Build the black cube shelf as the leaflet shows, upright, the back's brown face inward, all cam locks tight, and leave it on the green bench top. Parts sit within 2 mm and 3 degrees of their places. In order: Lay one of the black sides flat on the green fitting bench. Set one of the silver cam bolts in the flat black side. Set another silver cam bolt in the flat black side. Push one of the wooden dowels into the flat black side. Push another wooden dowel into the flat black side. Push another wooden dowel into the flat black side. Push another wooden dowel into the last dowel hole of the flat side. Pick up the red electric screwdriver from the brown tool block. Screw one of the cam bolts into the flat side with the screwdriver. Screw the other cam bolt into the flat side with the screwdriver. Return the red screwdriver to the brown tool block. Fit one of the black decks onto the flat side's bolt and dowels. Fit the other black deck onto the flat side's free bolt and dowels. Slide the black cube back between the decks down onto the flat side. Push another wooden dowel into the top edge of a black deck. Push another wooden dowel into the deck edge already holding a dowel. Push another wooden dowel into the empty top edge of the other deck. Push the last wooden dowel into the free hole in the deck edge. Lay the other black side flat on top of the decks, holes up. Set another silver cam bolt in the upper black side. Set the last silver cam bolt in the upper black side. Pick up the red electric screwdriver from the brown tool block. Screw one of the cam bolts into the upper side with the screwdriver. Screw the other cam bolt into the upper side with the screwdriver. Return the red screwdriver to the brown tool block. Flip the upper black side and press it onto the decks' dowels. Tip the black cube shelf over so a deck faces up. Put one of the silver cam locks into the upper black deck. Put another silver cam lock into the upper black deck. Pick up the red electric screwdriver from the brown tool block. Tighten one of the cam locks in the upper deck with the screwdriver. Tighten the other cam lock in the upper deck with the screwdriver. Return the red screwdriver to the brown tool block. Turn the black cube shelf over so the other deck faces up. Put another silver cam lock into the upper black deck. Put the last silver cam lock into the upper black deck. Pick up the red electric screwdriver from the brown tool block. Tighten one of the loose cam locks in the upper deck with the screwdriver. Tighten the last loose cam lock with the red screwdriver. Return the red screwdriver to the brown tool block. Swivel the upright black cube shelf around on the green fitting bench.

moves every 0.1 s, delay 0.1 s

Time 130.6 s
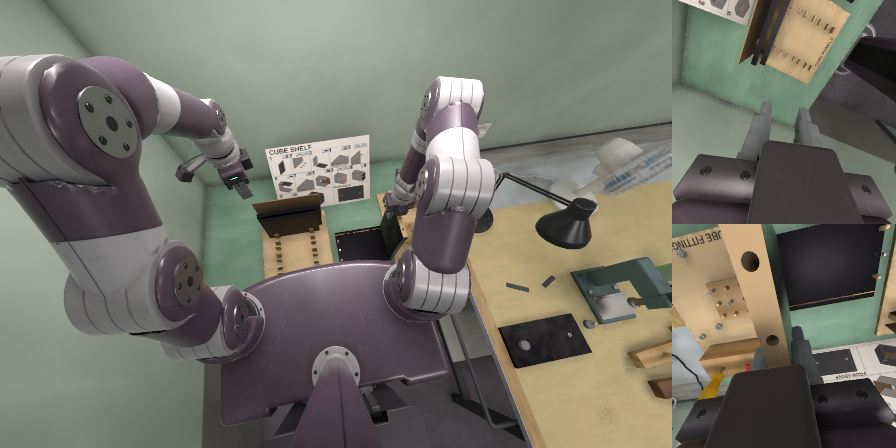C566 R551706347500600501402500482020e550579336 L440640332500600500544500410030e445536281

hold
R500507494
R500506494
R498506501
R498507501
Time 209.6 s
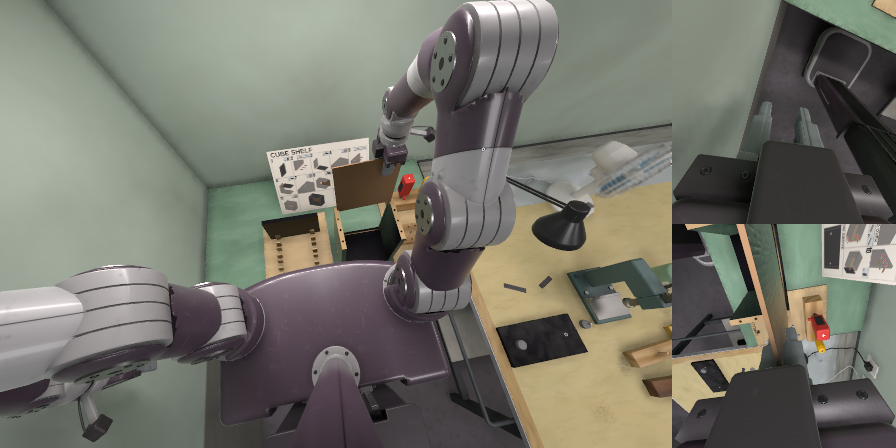C566 R535649355505600500479501598007e537540309 L391663230500600500594500535030e415541238

R501502498501501502500
R501501497501502502500
hold
hold
hold
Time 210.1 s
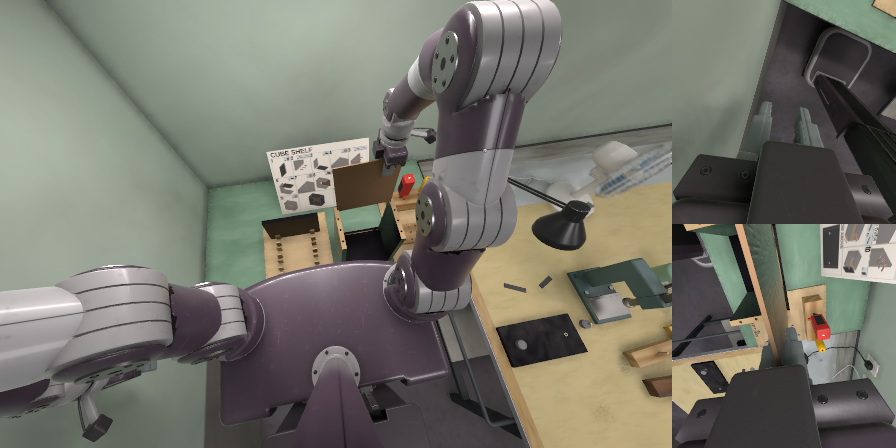C566 R535649354505600502480499598007e537539308 L391663230500600500594500535030e415541238

R500496500 L503495496500497500500
R500490499 L507491490500494500500
R501484499 L513483480500489500500
R501482499 L517476471500485500500
R501481499 L519473466500483500500
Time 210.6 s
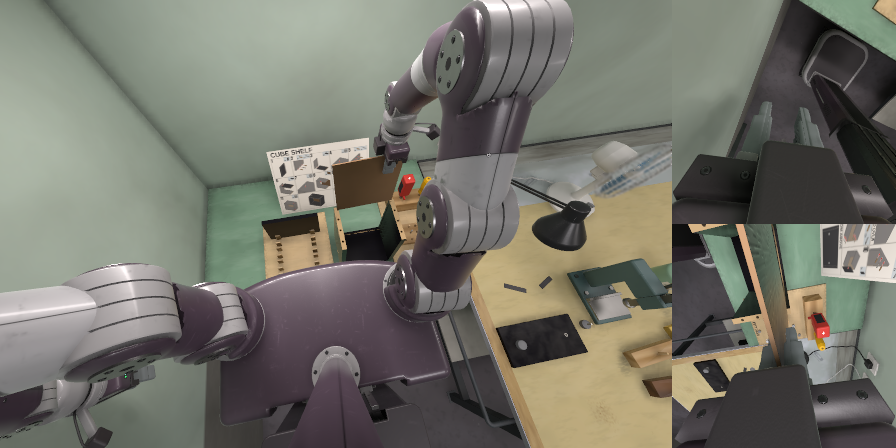C566 R535644354503600501481499598007e538537304 L396657222499600501587500548030e423537236

R501483497 L519474467499483500500
R502493485499500501500 L515480476499487499500
R503504474499500503500 L509488485499492499500
R503508474499500503500 L504494492499496499500
R502507480499500503500
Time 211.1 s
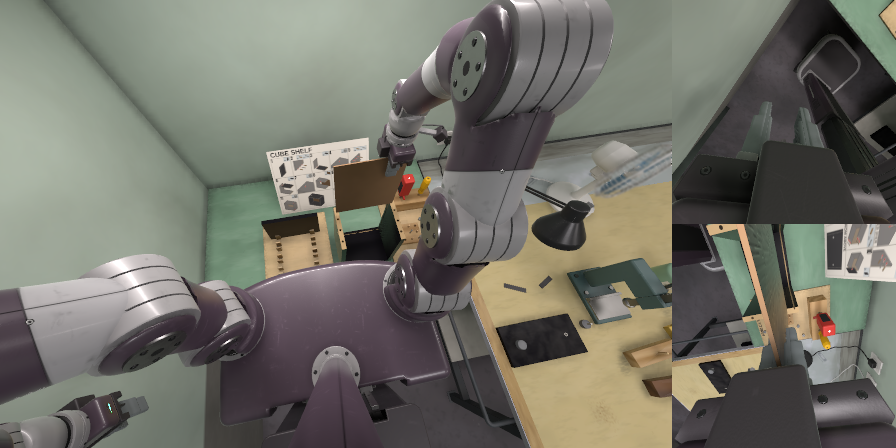C566 R536642346500600501481499598007e539534297 L401648212499600500576501565030e432534237

R501504489
hold
hold
hold
hold
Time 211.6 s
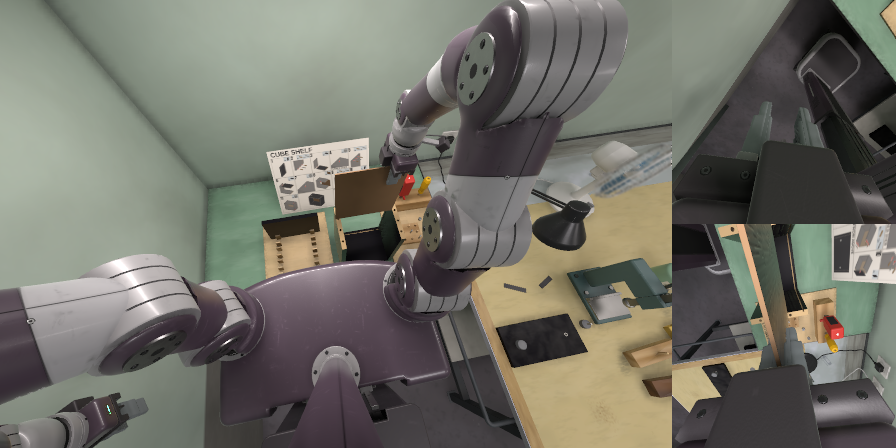C566 R536643343499600500481500598007e539534296 L402648212500600500576501565030e432534237

R500499500500500500500
hold
L500500499
hold
hold
hold
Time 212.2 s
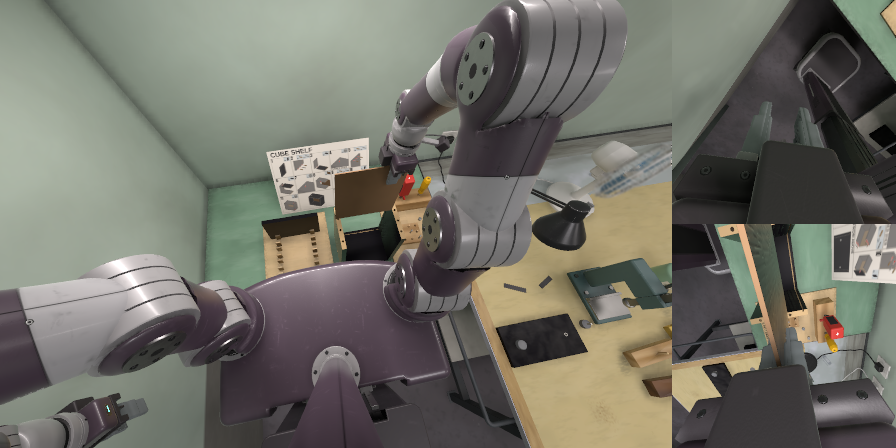C566 R536643343499600500481500598007e539534297 L401648211500600500576500565030e432534237

R502500507500500498500
R503501515500500497500
R503503522500500497500
R503505525501500497500
R503509517
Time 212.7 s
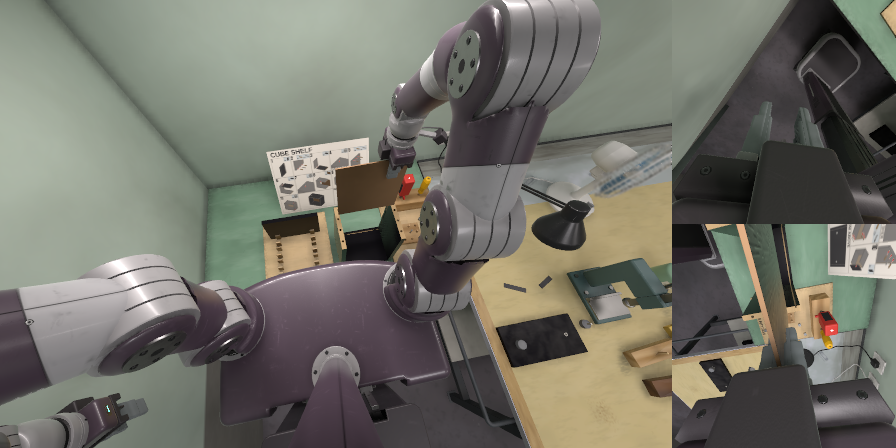C566 R537644351504600500481501598007e538537303 L402648212500600500576500565030e432534237

R501510506
R497506499
R494501497500500500500
R495499499
R497499502
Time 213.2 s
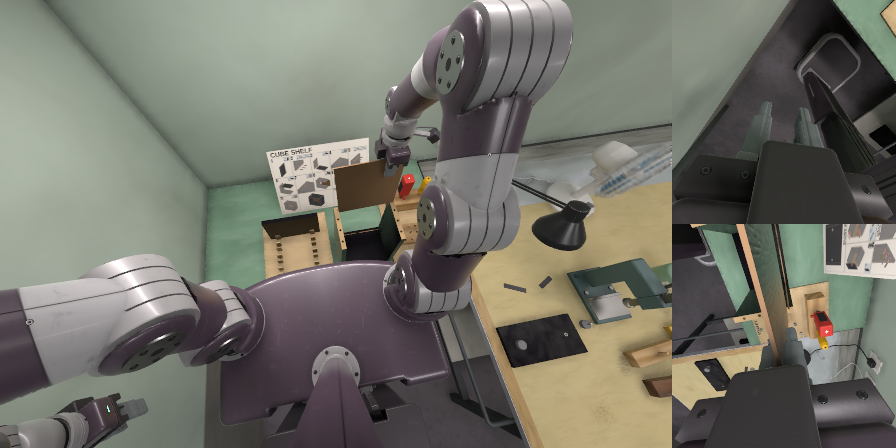C566 R536647353506600501481500598007e537538306 L401648212500600500576501565030e431534237

R498500503
R499500504
R499499504
R498499503
R498499503
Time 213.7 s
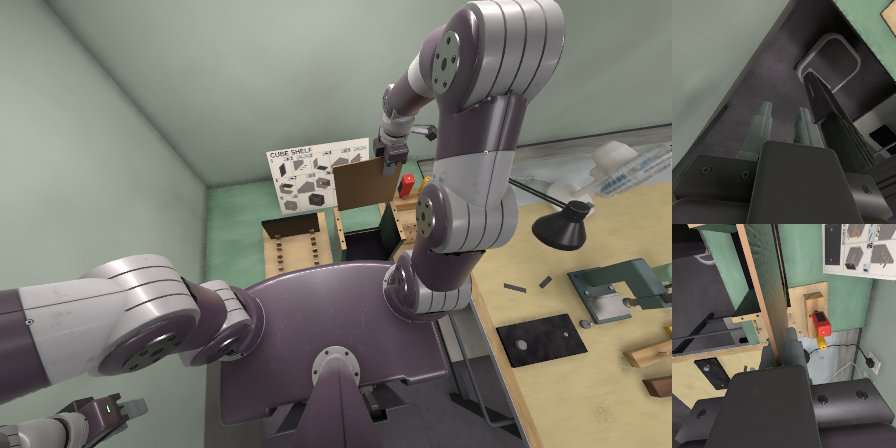C566 R535647354506600500481501598007e537539307 L401648211500600500576501565030e431534237

R498499503
R499499504
R499499504
R499499501502501501500
R499500497
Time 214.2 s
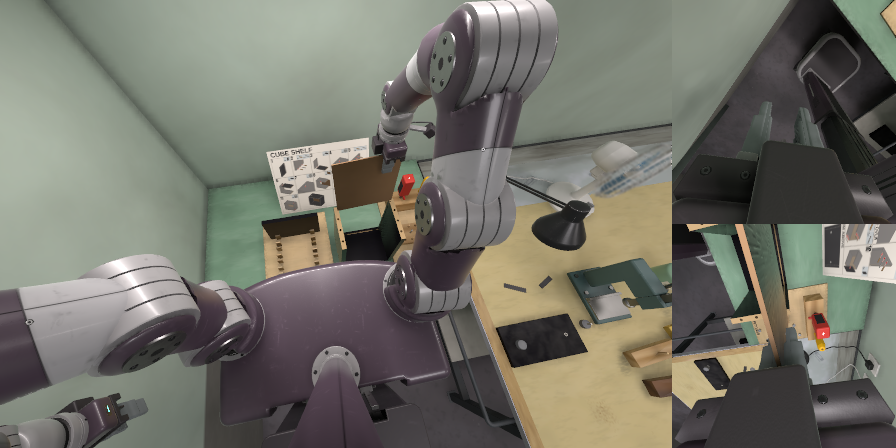C566 R534647355505600500480502598007e536540308 L401648211500600500576501565030e431534237

R501500494502503502500
R502500493501504502500
R502500495500503502500
hold
hold
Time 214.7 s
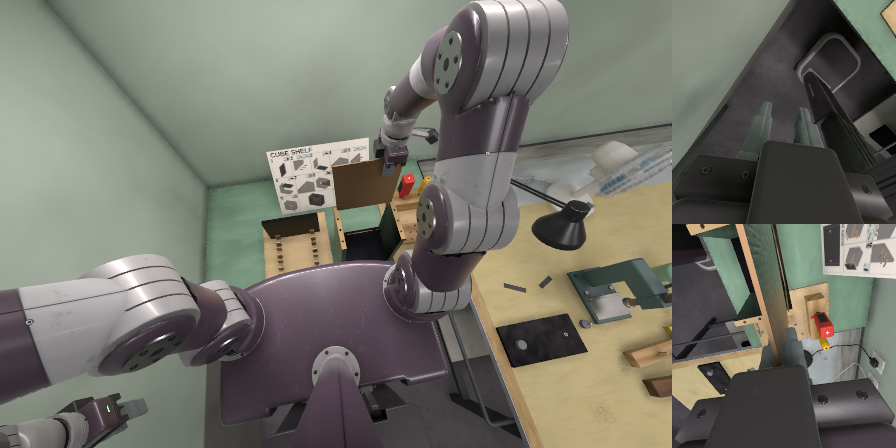C566 R535648353504600501484500599007e537539306 L401648212500600500576501565030e431534237

hold
hold
hold
R498499498
hold
hold
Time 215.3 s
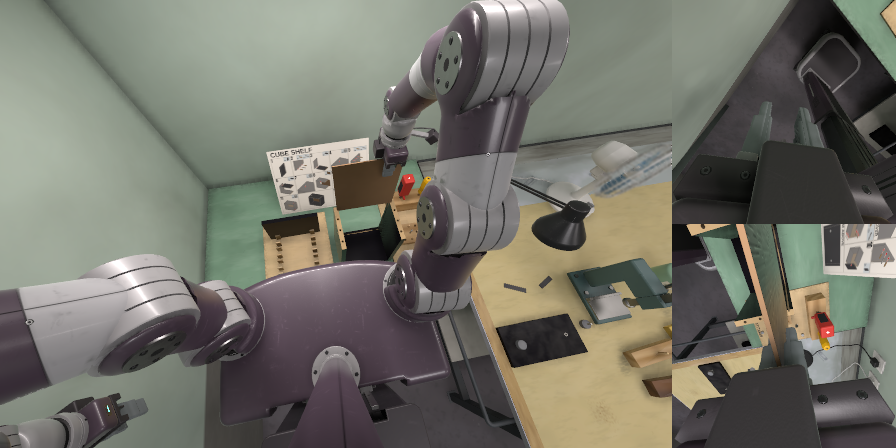C566 R535647353505600501484500599007e537538306 L401648211500600500576501565030e431534237

hold
R499501500
hold
R499501500500499502500
R499502501
R499502502499498502500
